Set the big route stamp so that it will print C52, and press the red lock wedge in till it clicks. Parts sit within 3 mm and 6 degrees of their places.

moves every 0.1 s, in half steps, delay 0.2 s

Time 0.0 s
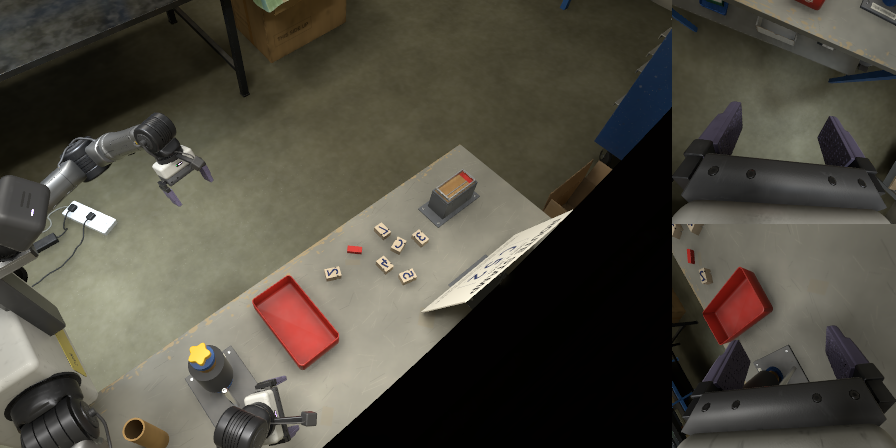C559 R474772301533584543528535410094e433780220 L408757431531591472433500426094e327761461

hold
R500498500 L500498500
R500492500e500492500 L500492500e500492500
R500484500e500484500 L500484500e500484500
R500476500e500476500 L500476500e500476500
R500470500e500470500 L500470500e500470500
R500462500e500462500 L500462500e500462500
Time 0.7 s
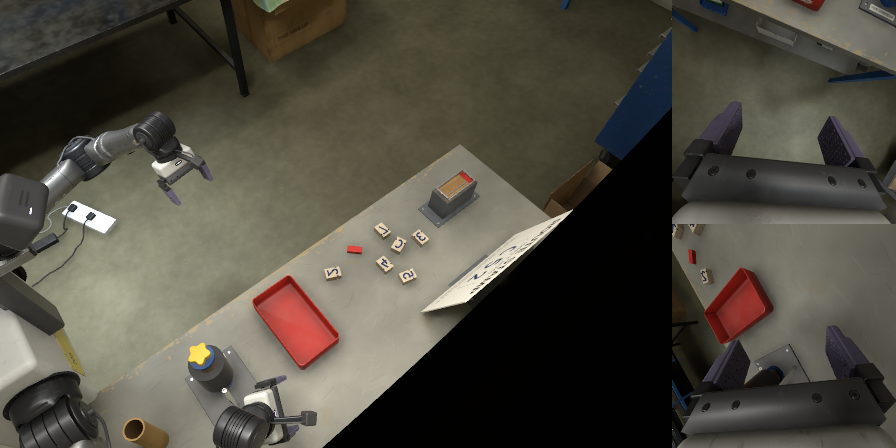C559 R474769301533584543528535410094e433777220 L408754431531591472433500426094e328758461

R500456500e500456500 L500456500e500458500
R500450500e503452501 L500450500e503452501
R500450500e504452500 L500450500e503452501
R500456500e503456501 L500456500e503458501
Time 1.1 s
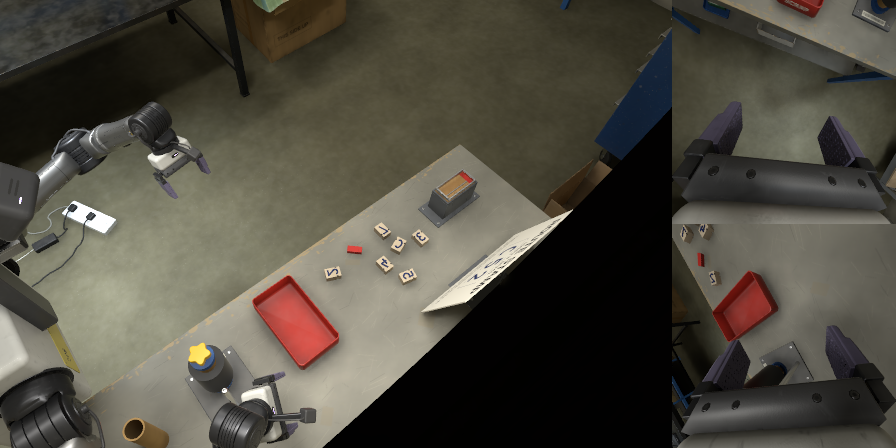C559 R474759301533584543528535410094e434767220 L408744431531591472433500426094e328749461

R500460500e500460500 L500460500e500460500
R500460500e500460500 L500460500e500460500
R500462500e498462501 L500462500e500460500
R500458500e500458500 L500458500e500458500
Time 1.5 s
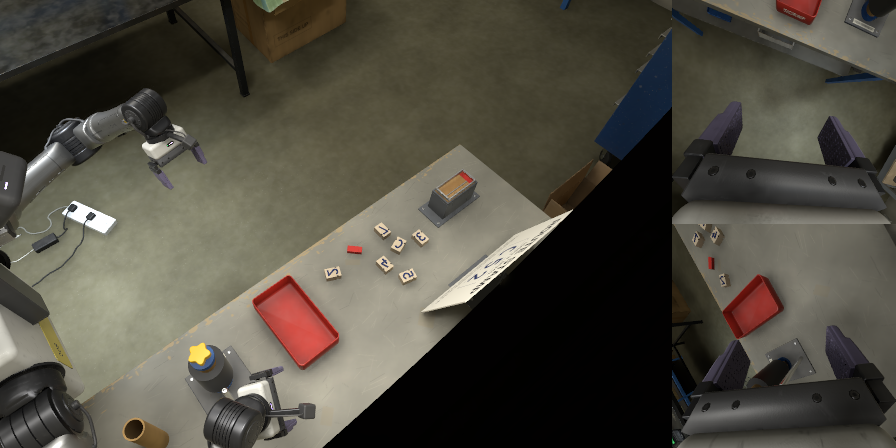C559 R474751301533584543528535410094e434758220 L408736431531591472433500426094e328739461

R500458500e500458500 L500458500e500458500
R500458500e500458500 L500458500e500458500
R500460500e500460500 L500460500e500460500
R500460500e500460500 L500460500e500460500
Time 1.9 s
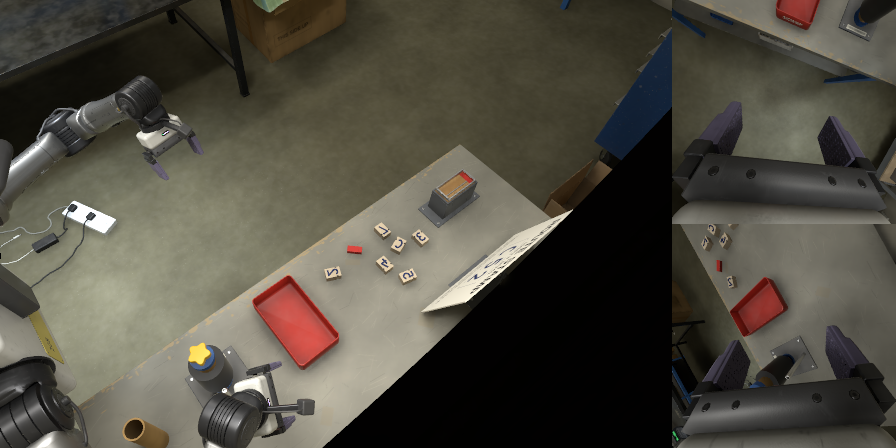C559 R474742301533584543528535410094e434749220 L408727431531591472433500426094e328731461

R500462500e500460500 L500462500e500460500
R500462500e500460500 L500462500e500460500
R500460500e500462500 L500460500e500462500
R500460500e500462500 L500460500e500462500
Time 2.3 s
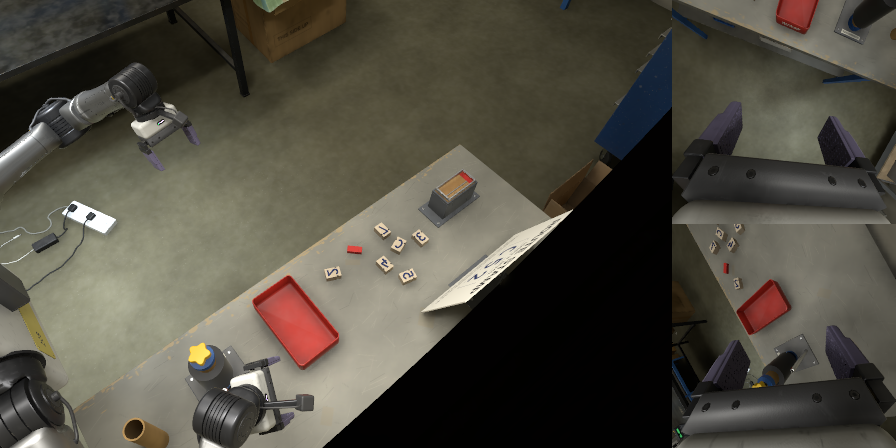C559 R474732301533584543528535410094e434741220 L408718431531591472433500426094e328722461

R500462500e500462500 L500462500e500460500
R500462500e500462500 L500462500e500462500
R500462500e500460500 L500460500e500462500
R500462500e500460500 L500462500e500462500
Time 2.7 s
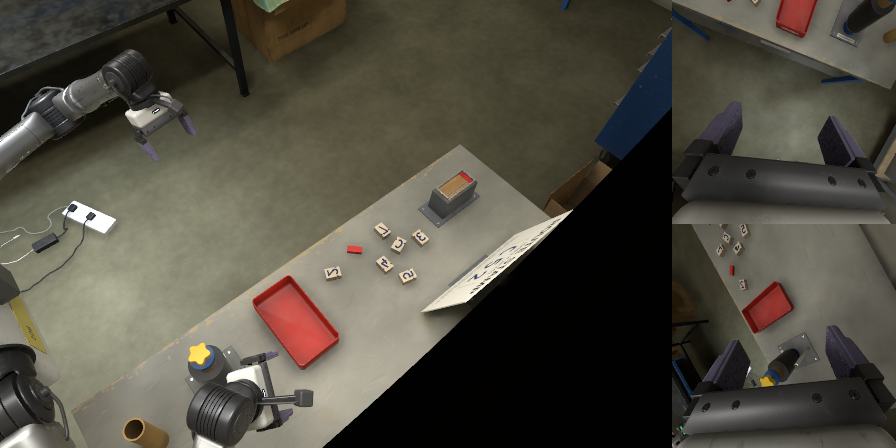C559 R474724301533584543528535410094e434732220 L408709431531591472433500426094e328714461

R500462500e500462500 L500462500e500462500
R500462500e498464501 L500464500e500462500
R500460500e498460501 L500460500e500460500
R500460500e500458500 L500460500e500458500
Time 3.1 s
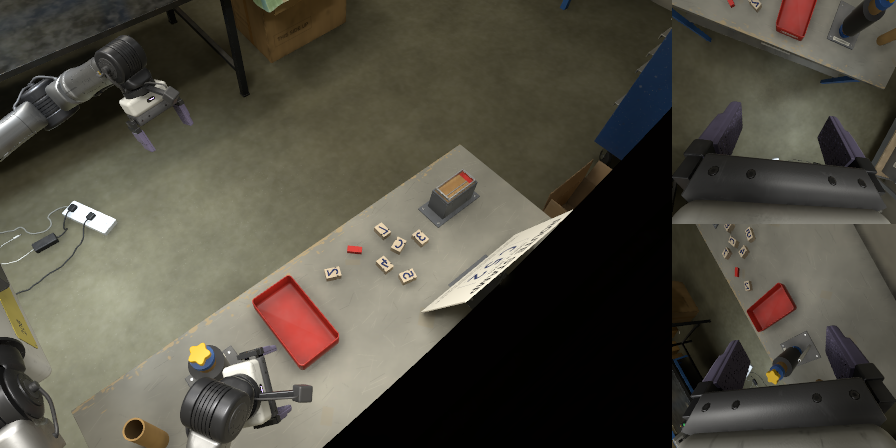C559 R474717301533584543528535410094e434724220 L408702431531591472433500426094e328705461

R500460500e500460500 L500460500e500460500
R500460500e500460500 L500460500e500460500
R500458500e500458500 L500458500e500458500
R500458500e500458500 L500458500e500458500
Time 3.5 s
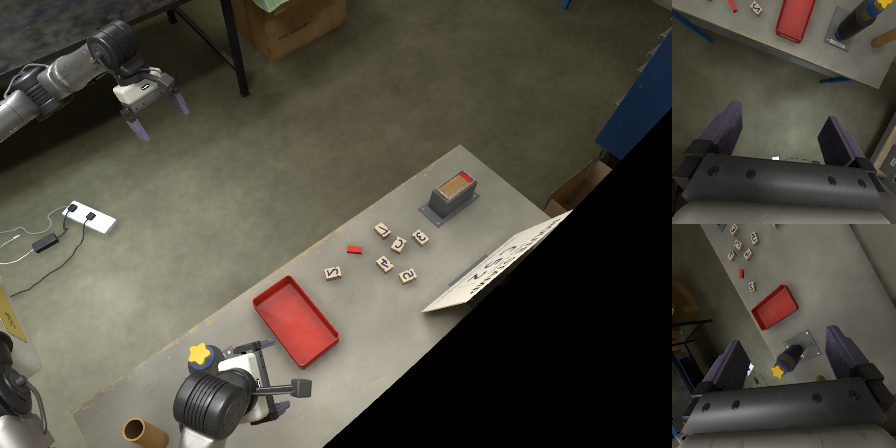C559 R474707301533584543528535410094e434715220 L408692431531591472433500426094e328697461

R500458500e500458500 L500458500e500458500
R500458500e500460500 L500458500e500458500
R500460500e500460500 L500460500e500458500
R500462500e498462501 L500462500e500462500
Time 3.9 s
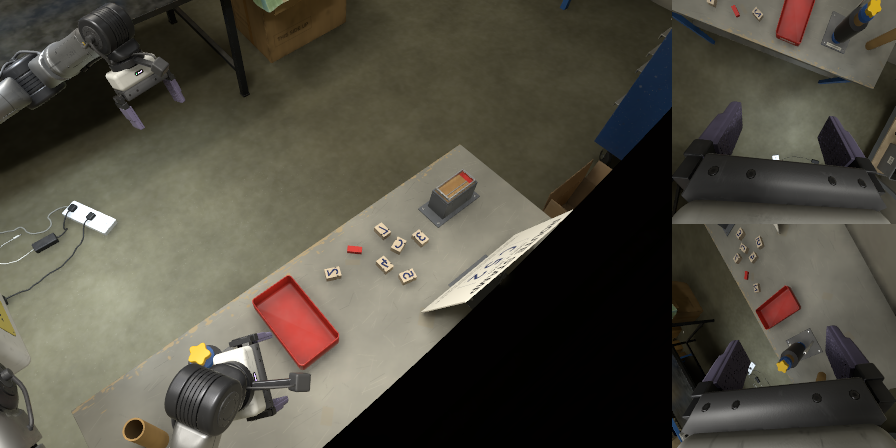C559 R474699301533584543528535410094e434706220 L408684431531591472433500426094e328687461

R500468500e496466500 L500468500e497464499
R500476500e494472499 L500476500e497470499
R500484500e497482499 L500484500e497480499
R500490500e500490500 L500490500
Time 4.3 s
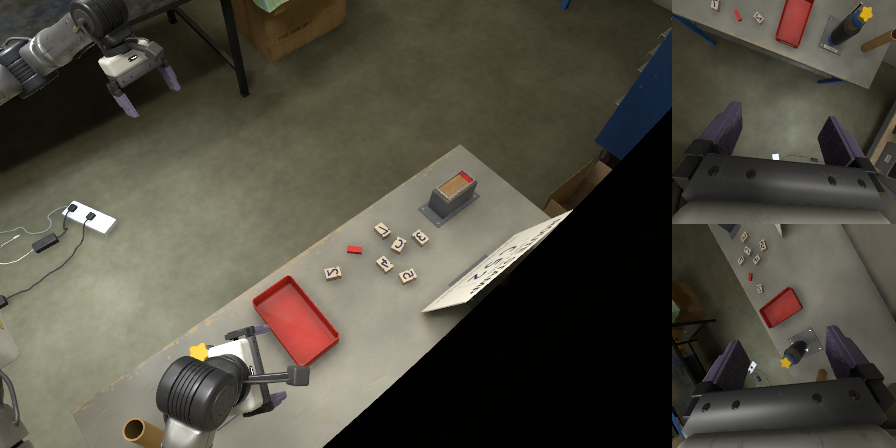C559 R474691301533584543528535410094e433699220 L408676431531591472433500426094e327680461

hold
hold
hold
R496508509499496498500 L489516490499502498466
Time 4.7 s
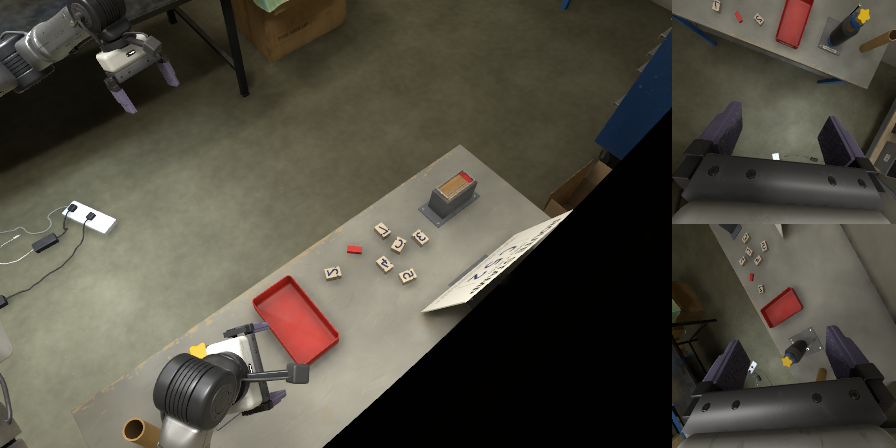C559 R474690301533584543528535410094e433698220 L408675431531591472433500426094e327679461

R494520518498490497500 L477536479499506498500
R489532524497482492500 L462560469496510498500
R489538528498476489500 L454572460495514496500
R487542532497474488500 L447586453495518496500
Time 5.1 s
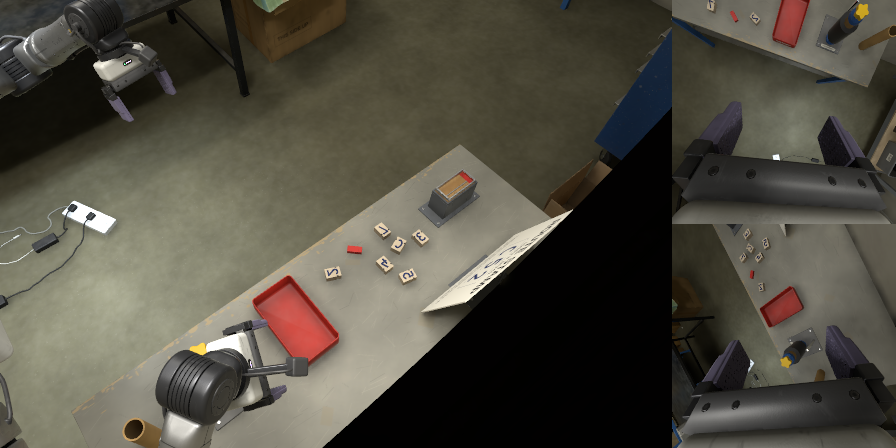C559 R473695305532583545538532413094e433699220 L402684426531590469429500429083e322684461

R489542531497472488500 L445590449494520494500
R489540528498470485500 L441592447491522494500
R489540528499470484500 L441592447490522495500
R488538526500470486500 L442592449491524496500
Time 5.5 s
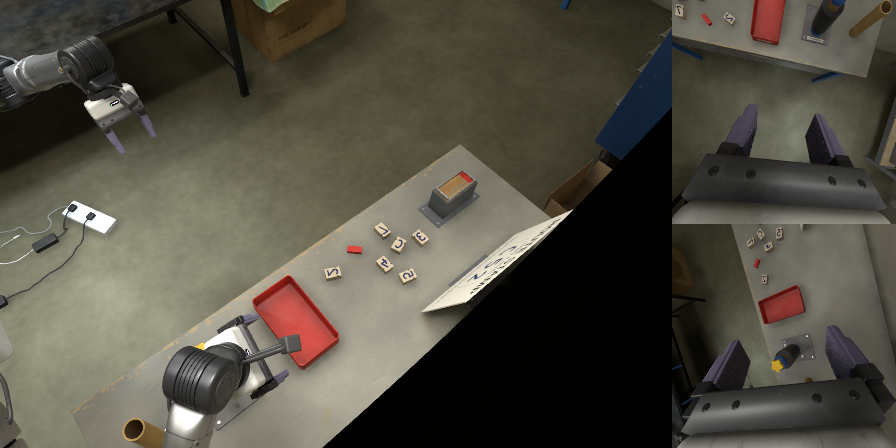C559 R471703311531581549556526421094e431703221 L391701416530587461421501439060e308696459

R490536525500470486500 L442592449491526496500
R490536525502472487500 L442592449490526495500
R490538525503472486500 L442592449490526495500
R490538525503472486500 L440592450490526495500
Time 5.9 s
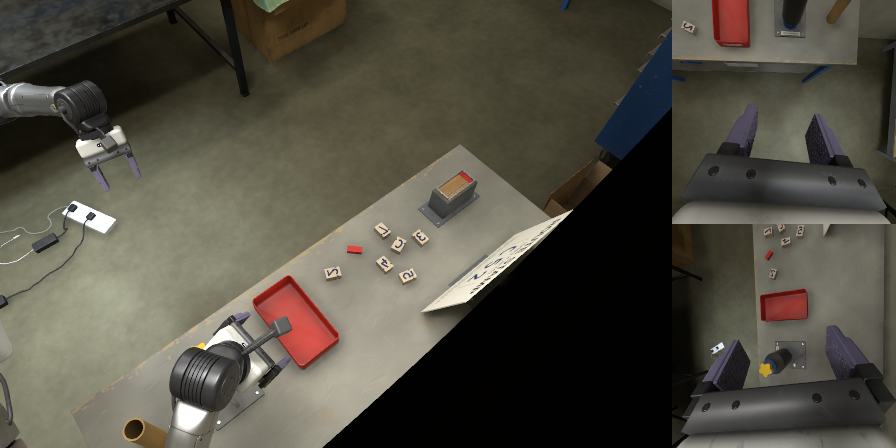C559 R468711317528578556574520436094e428707221 L379721405525583450411500455060e293705454

R491536524503472486500 L442594449491526496500
R491536524505472485500 L442594449489524497500
R490538525506470487500 L442592449489524497500
R488540526507472489500 L440592450490524499500
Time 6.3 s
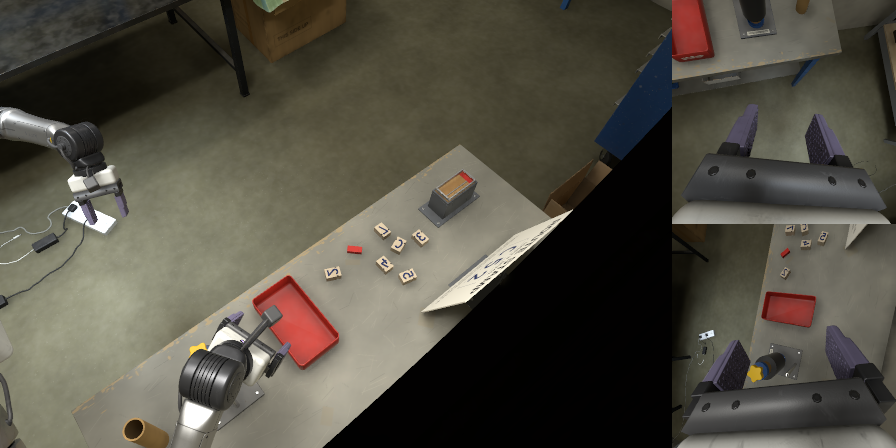C559 R466719322523574563588512454094e425711222 L367742394517578440404500473060e281711448

R490538525507472489500 L443594453490524499500
R490542525507472489500 L443596453492522498500
R488542526509474488500 L444594452492520498500
R488542526508478490500 L450586458493516500500
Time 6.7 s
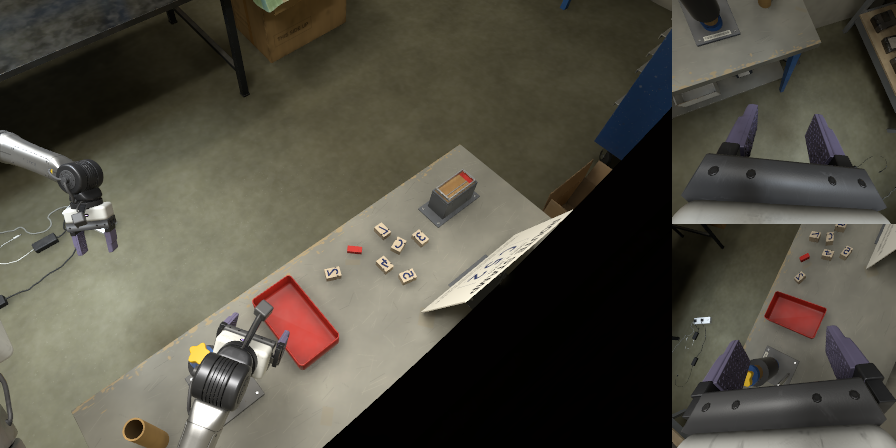C559 R464728328515569571596506474094e423714223 L354762383507573432401500490060e274717442

R490540522507480493500 L458576467496514500500
R493532519506484494500 L471562476496510500500
R494526513504490495500 L479546482497506499500
R497516507 L490524492
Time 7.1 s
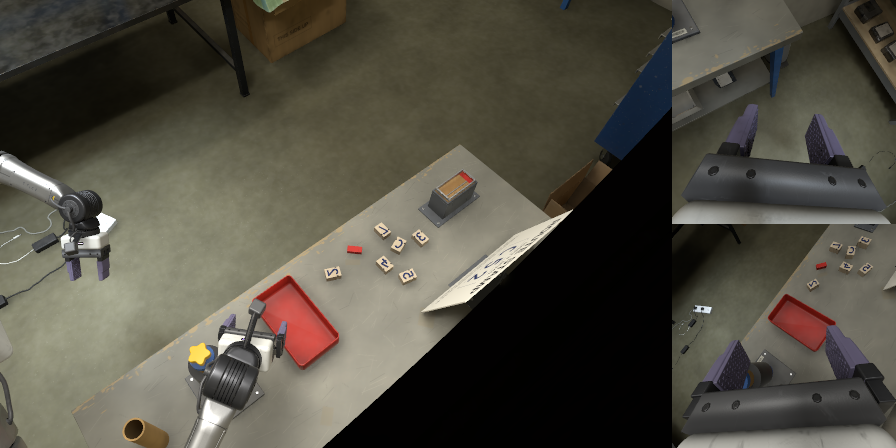C559 R462736333508564576599501489094e421718225 L345779376500569428400500501060e272722436

R499504503500498500500 L497508499
L501500502
hold
R499500498
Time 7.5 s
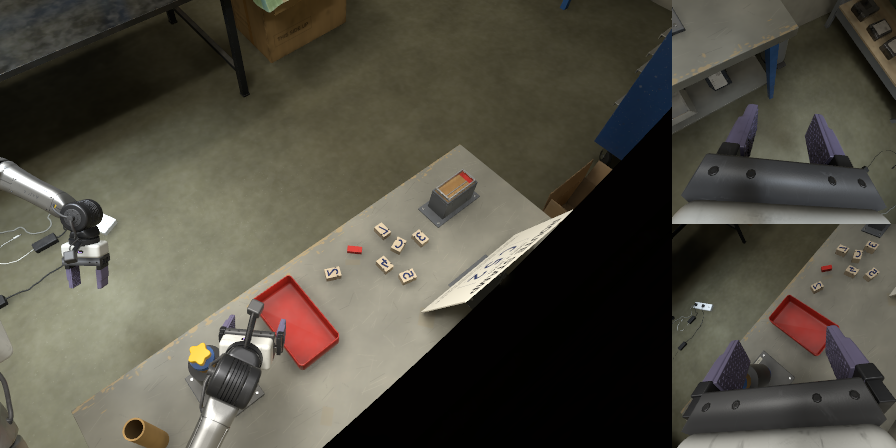C559 R461738334507564577600500492094e421718226 L344782375499569428400501502060e272723435

B501500497
B503500493
B506500488
B508500483
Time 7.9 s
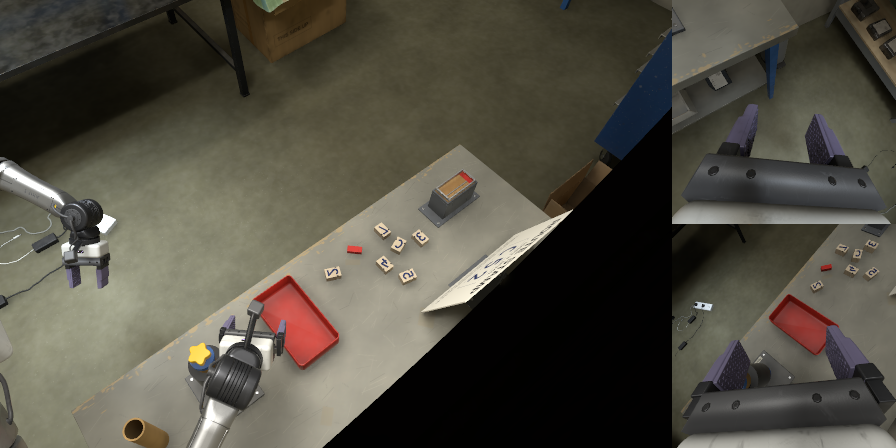C559 R462738333507564577600500491094e420718225 L344782375499569428400501502060e273723436

B511500477
B514501472
B517501468
B519501463
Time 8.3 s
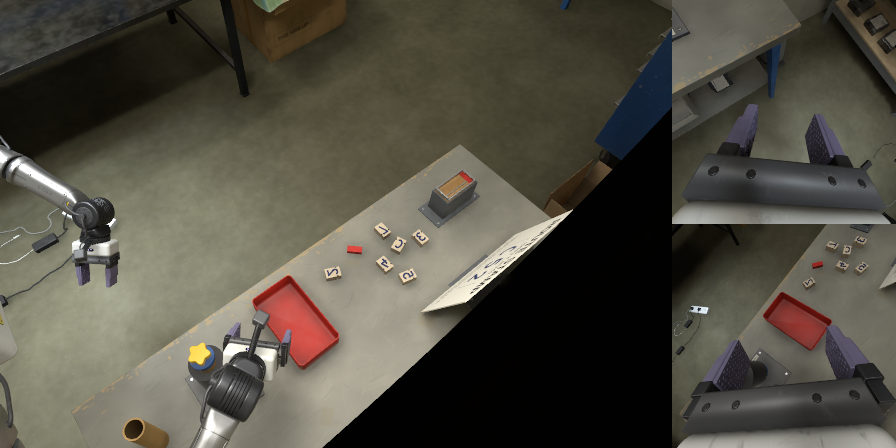C559 R466738327512564576599500484094e417718223 L351782376494569428400501509060e284723442

B522502459
B526504454
B530505450
B534506445
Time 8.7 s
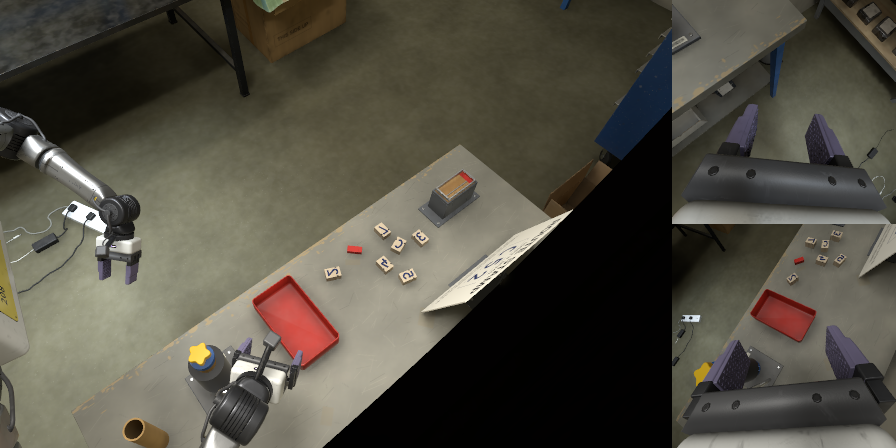C559 R472738317521564574596500472094e412718219 L365782380485569429402501521060e306723453

B537509442
B540512438
B543514435
B547518431
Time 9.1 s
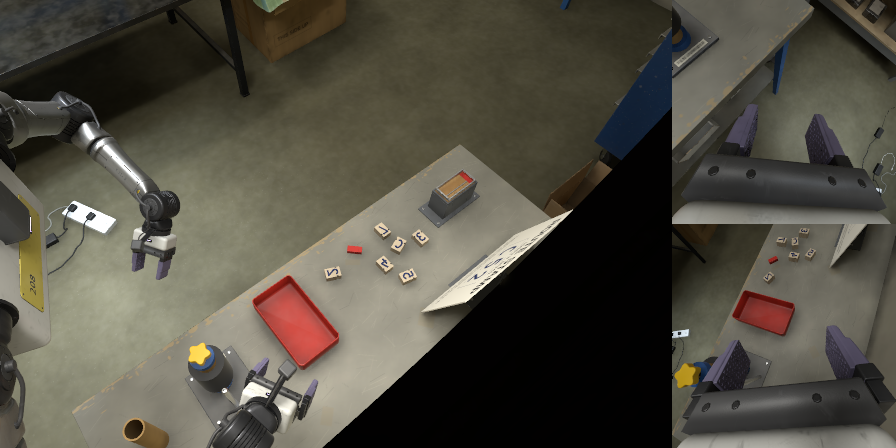C559 R480738305534564569590500456094e404718219 L386782385473569433407501537060e340723467

B550522428
B552526425
B553531423
B554536422
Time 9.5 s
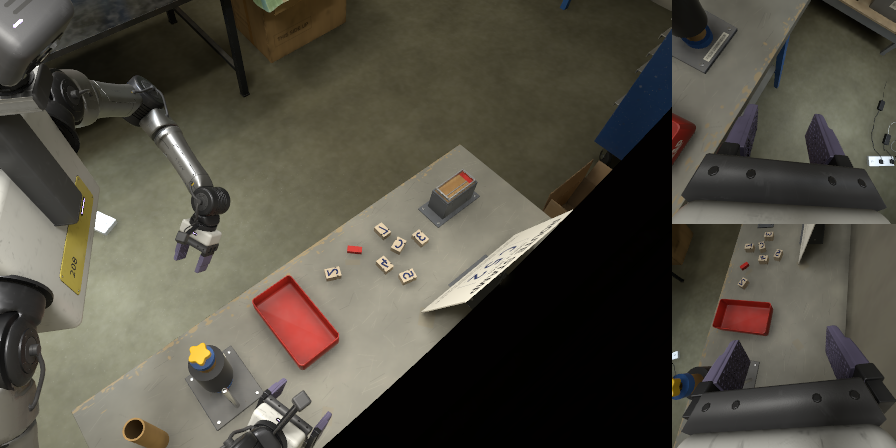C559 R489738292550564559577500436094e395718225 L416782393458569441419501559060e385723482

B555541419
B554546418
B553550416
B551554415
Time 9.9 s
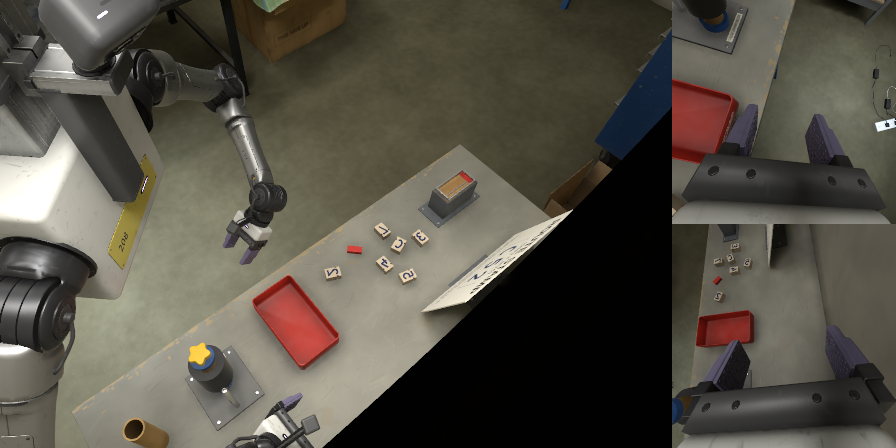C559 R493738285562564546559500419094e386718242 L447782400445569453435501576060e438723493

B548559415
B544562415
B540565415
B535566415
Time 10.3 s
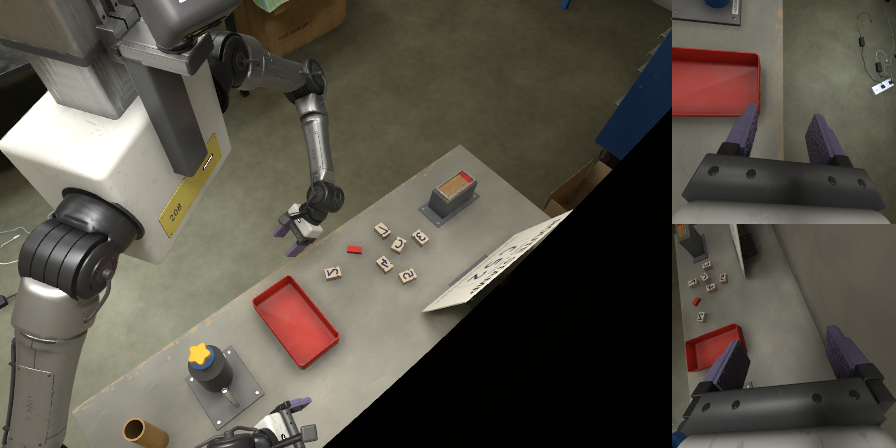C559 R492738284571564531540500408094e378718268 L473782407436569467454501589060e492723499

B531567415
B526568416
B521568417
B516566419
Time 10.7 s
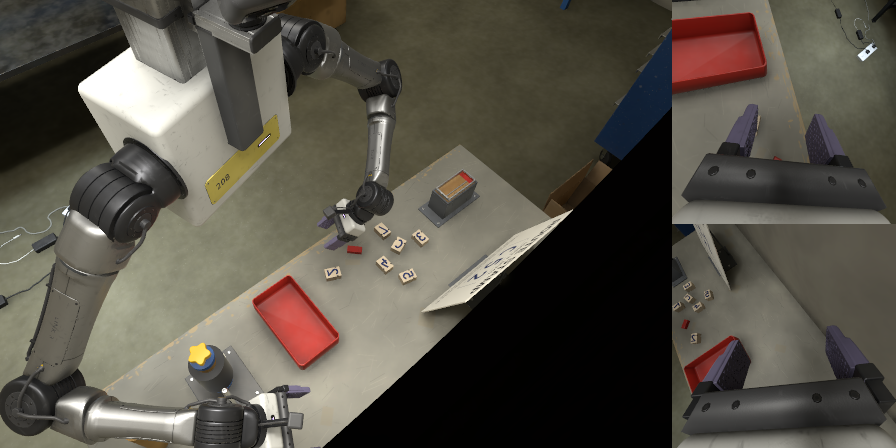C559 R487738289576564512515500401094e373718303 L500782413430569484478501598060e541723497

B511563421
B507560423
B503557425
B499553428
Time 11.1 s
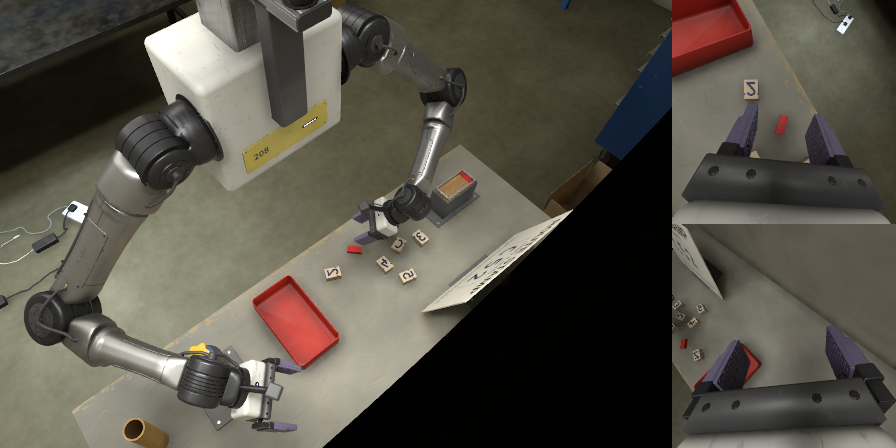C559 R478738300577564493491500400094e371718341 L520782417428569501502501600060e580723489

B497549431
B495545434
B493540437
B492536441
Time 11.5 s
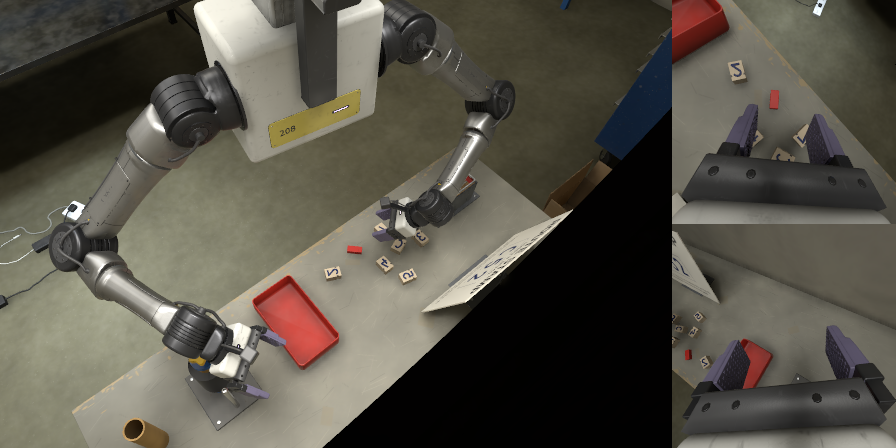C559 R468738314574564477471500404094e371718376 L533782420430569516523501597060e607723478

B492532445
B492528449
B491524453
B491520457
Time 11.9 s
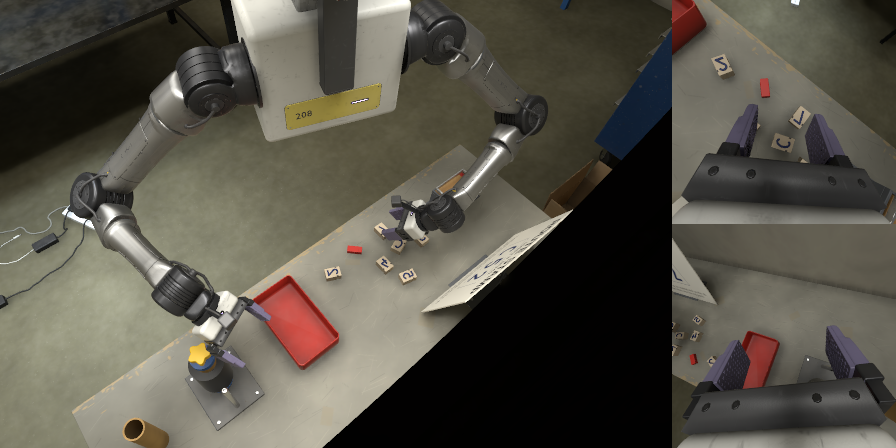C559 R458738328569564465455500411094e372718405 L539782421433569527539501592060e622723466

B492517462
B494515466
B494512471
B494509476
